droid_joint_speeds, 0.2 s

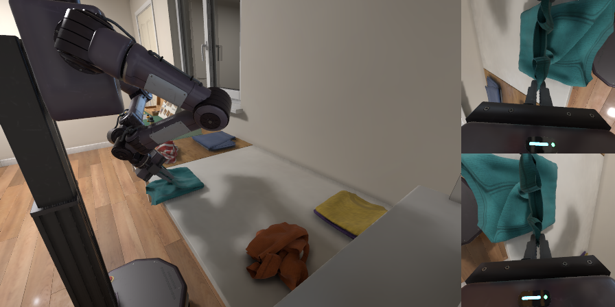R joints 60 22 -136 125 -8 -96 51, 245 -64 894, 65 0 -76, 76 -1 65, 6. L joints 51 29 -122 126 -47 -97 73, 245 82 895, 64 0 -77, -77 1 -64, 5. Torso joints 854. Base. Camera 38 -808 1305, 52 76 -39, 82 -57 -1

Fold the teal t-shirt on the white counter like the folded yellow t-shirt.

[-0.10, -0.26, -0.21, -0.22, 0.02, -0.03, 0.25, 0.95, -0.02, -0.27, -0.30, -0.23, 0.02, -0.05, 0.31, 0.95, 0.000, 0.000, 0.000, 0.00]
